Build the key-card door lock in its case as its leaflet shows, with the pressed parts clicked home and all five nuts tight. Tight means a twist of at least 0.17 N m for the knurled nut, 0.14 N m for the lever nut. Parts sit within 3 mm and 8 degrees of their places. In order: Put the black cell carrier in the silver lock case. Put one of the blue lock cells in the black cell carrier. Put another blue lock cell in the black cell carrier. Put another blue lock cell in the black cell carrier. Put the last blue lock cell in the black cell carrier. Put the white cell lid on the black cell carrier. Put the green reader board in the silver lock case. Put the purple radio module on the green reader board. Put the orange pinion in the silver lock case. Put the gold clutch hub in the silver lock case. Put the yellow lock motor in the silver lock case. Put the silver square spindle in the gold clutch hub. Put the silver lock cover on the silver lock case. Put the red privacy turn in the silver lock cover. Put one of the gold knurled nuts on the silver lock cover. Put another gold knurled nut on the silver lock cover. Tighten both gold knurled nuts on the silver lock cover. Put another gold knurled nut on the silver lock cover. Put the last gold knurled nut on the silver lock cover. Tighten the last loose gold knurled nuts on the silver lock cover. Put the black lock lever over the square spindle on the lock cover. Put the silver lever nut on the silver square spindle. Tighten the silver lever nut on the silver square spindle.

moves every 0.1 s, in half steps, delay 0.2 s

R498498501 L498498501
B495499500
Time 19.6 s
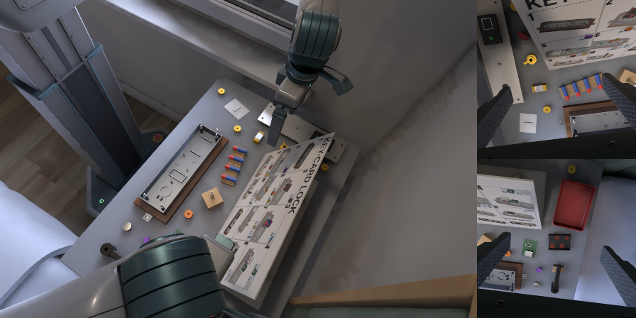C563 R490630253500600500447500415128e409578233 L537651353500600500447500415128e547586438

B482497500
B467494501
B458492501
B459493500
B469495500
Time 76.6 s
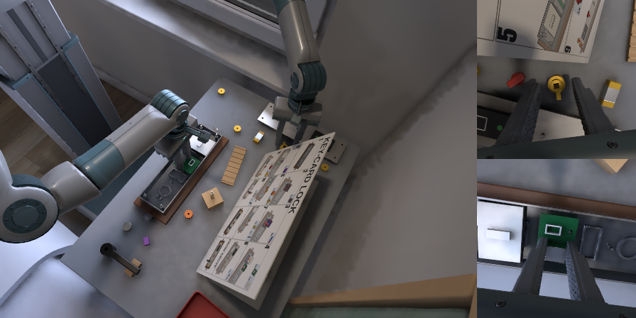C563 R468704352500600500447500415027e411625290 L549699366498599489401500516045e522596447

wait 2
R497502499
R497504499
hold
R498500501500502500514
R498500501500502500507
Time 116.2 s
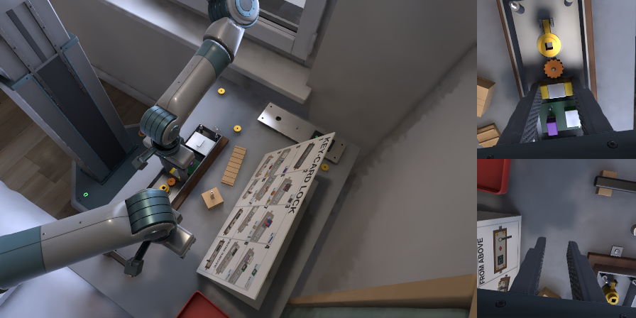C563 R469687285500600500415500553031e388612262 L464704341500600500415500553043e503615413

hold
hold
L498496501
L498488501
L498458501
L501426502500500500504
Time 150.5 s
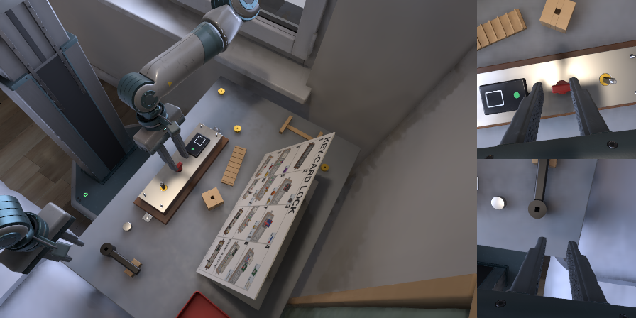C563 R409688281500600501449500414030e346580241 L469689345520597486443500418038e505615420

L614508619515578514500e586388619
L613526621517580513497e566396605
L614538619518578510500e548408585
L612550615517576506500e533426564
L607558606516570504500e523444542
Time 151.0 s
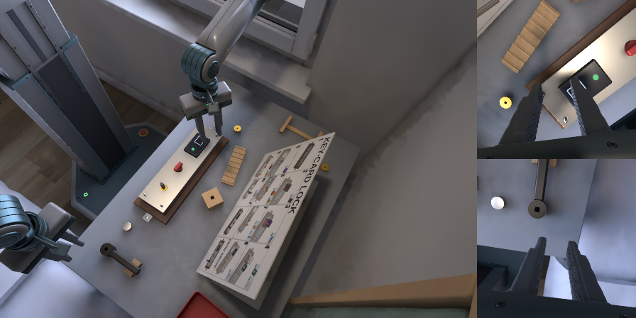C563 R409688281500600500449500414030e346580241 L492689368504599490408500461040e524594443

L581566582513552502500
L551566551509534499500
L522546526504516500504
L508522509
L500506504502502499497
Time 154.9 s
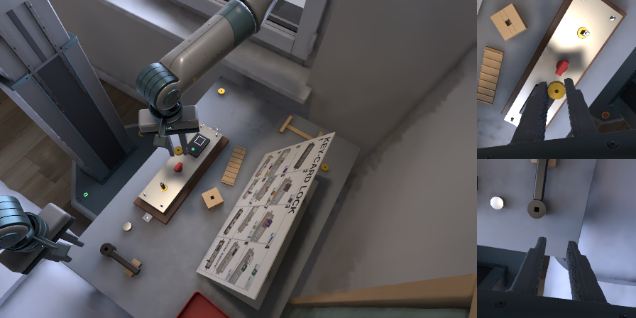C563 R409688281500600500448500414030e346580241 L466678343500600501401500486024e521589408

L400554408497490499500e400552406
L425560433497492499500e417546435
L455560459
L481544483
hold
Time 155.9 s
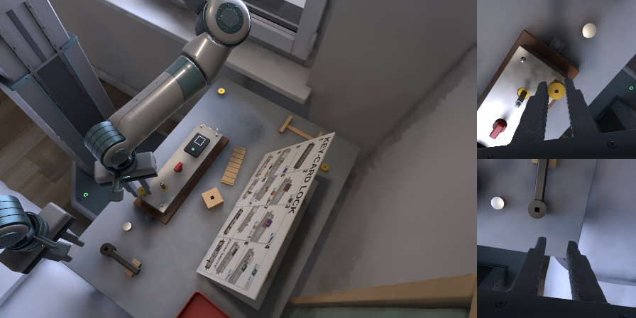C563 R409688281500600500449500414030e346580241 L443693322500600500403500478024e497604384

L501510502
L501510502
L499510503
L499508503
hold
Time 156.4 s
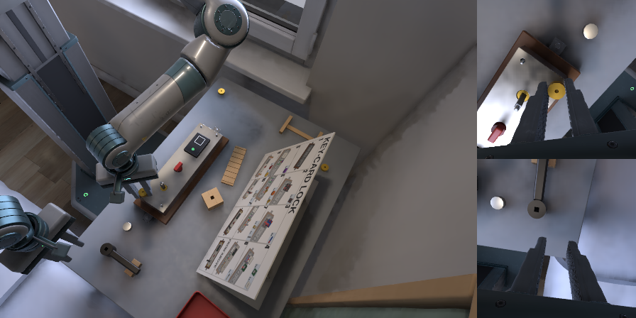C563 R409688281500600500448500414030e346580241 L444695322500600500403500477024e496604384

L499502503
hold
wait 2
L499500503
L499502503
L499504503
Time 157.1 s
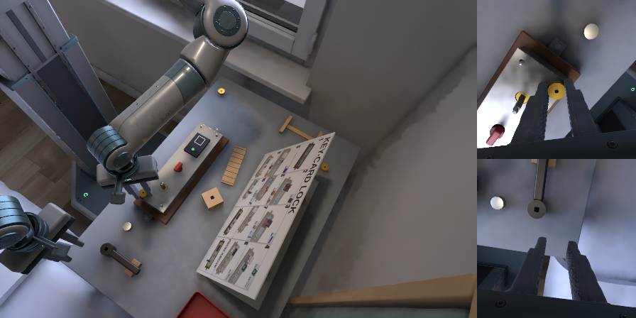C563 R409688281500600500449500414030e346580241 L444696322500600500403500478024e496605384

L499502503500500500514
L499498503500500500504
L499496503
L499492503
L499484503
L500452504
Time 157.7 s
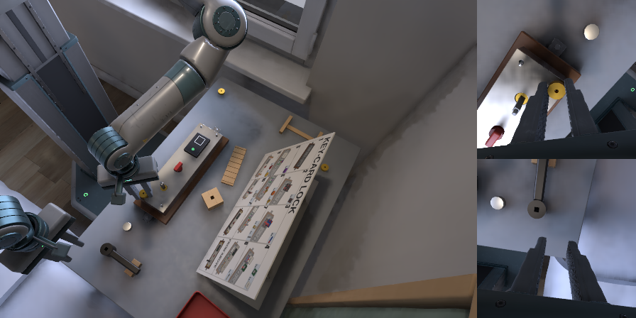C563 R409688281500600500449500414030e346580241 L444697321500600500403500478024e496605384

L504424511
L519416544505506501500e551454512
L537428583511512503503e568454537
L557454620515518503500e577458564
L569478645518520503500e576468585
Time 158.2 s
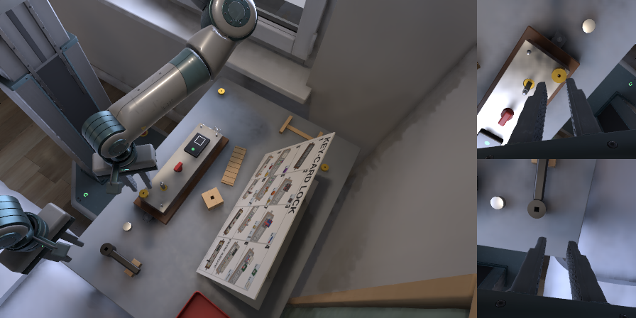C563 R409688281500600500449500414030e346580241 L445685325500600501402500479028e500601385

L575494658520520502500e573470596
L574502661523522503504e566472600
L574506661522522501500e559470600
L576510660522522501500e552470600
L576516660523522500500e546472601
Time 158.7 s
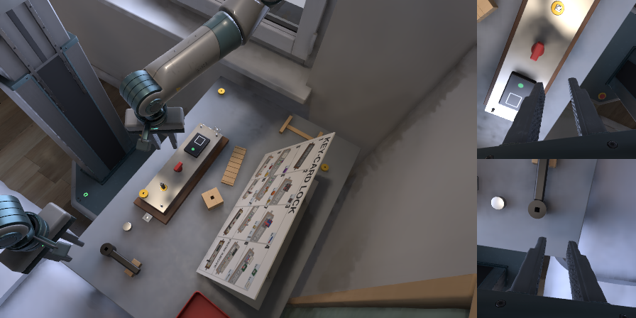C563 R409688281500600500449500414030e346580241 L460681356499599514400500495035e517593403

L576522660522522498503e537474599
L575528658522522498500e529476597
L576534657520522498500e524476595
L575538655520522498500
L574540654519520496503
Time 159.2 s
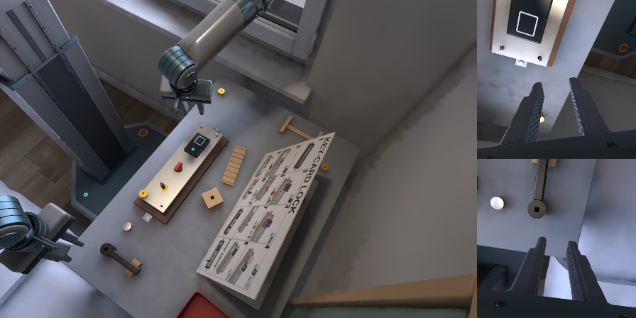C563 R409688281500600500448500414030e346580241 L477686390503595530401500511038e527587426

L574542649520520495500e500500602
L569544640519520496500e491508596
L551554607514514496500e483524573
L532558567510510497500e475538552
L515544533e478536529
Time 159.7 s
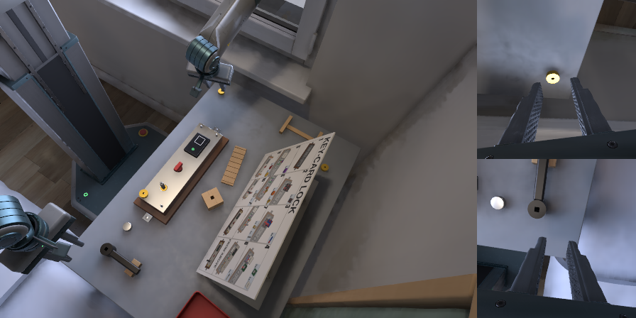C563 R409688281500600500449500414030e346580241 L493696422511590541404499526041e528585448

hold
hold
hold
hold
R517492525499482498500 L499524498499500498503
R538486549499462498500 L499544498
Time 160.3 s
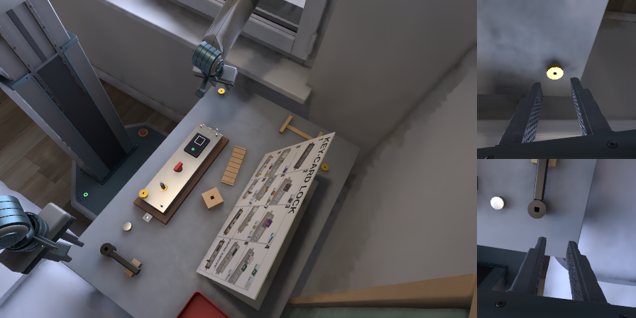C563 R409688281500600500449500414030e346580241 L496703428513589544404499529041e525591455

R567490581500436500500 L497544499500500500495
R586498603500418500500 L497528499
R597504617500406500500
R597506621500402500505 L498504501498500501478
R597504621500402500500 L499500503
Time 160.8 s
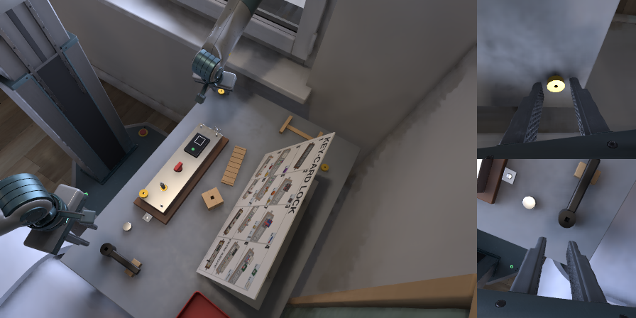C563 R418686293500600500479500402030e358587242 L496709428513589544404500529038e523595453

R591506616500406500500
R575512593499424498497
R553520566499446498500 L497494499
R527516538500470500500 L494468490500502500490
L488438472499504498500
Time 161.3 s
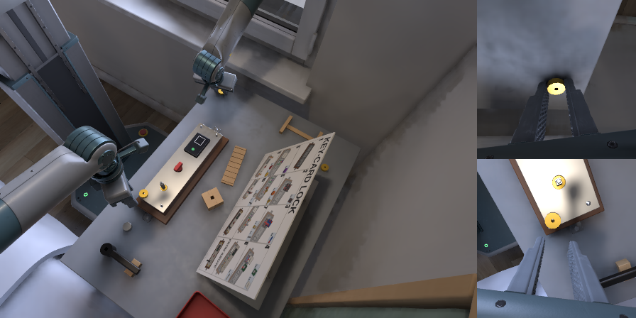C563 R439688318500600500548500412032e392598251 L496710428513589543404499529024e523595453

L478418434502510499500e519476449
R498500501 L464416400502516499500e515486408
L456426370502522499500e506496373
L452438359502524499500e494504360
L449458354500524500500e481512353
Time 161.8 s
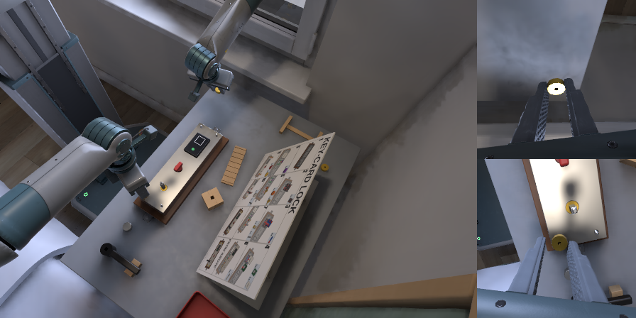C563 R443691323500600500559500419032e398600255 L493698418515589542406500534024e525591446

L450478360500524500500e470516358
L458500385500520500500
L469512416500514500500
L483514455
hold
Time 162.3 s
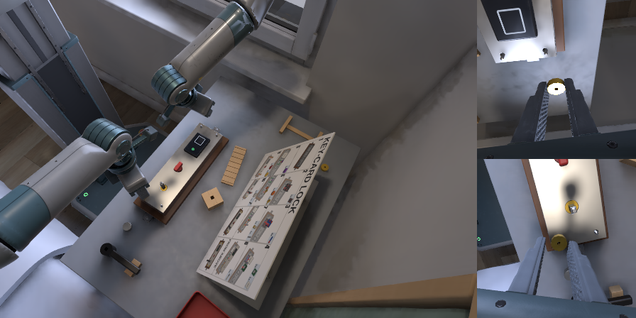C563 R443691322500600500559500419032e398600255 L483690388523589540414500550024e521594416

hold
hold
hold
R498498501 L497508499
L497516495
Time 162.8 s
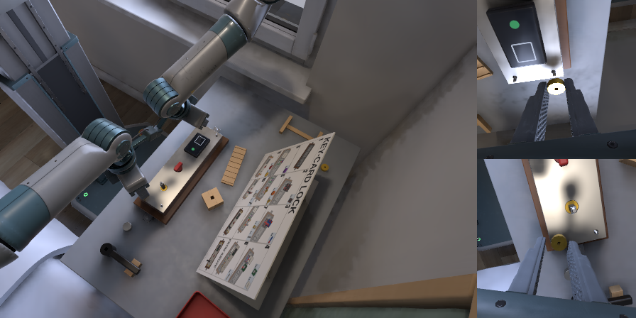C563 R443691322500600500559500419032e398600255 L481692382524589539415500553024e518596411

hold
L499510498
L500510500
L498512501
L498510501
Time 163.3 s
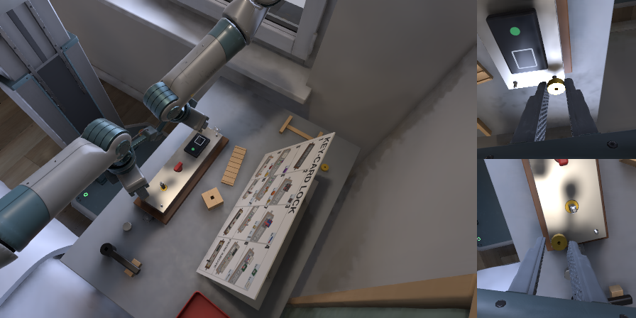C563 R443691322500600500559500419032e398600255 L481694381524589539415500553024e517597410

hold
hold
hold
R497500499 L497502499
L497504499
R497500499
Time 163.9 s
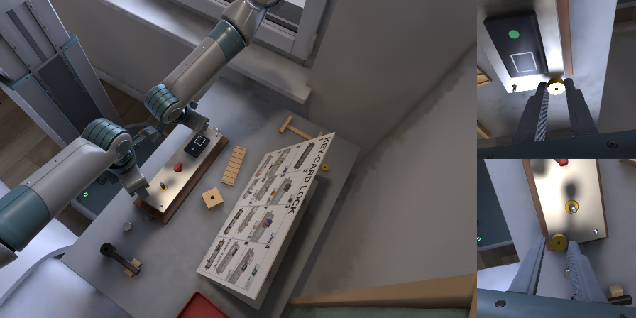C563 R443691322500600500559500419032e398600255 L481696382524589539415500553024e516598410

L497504499498500501514
L497504499498500501504
L499500503
L499494503
L499486503500498500500
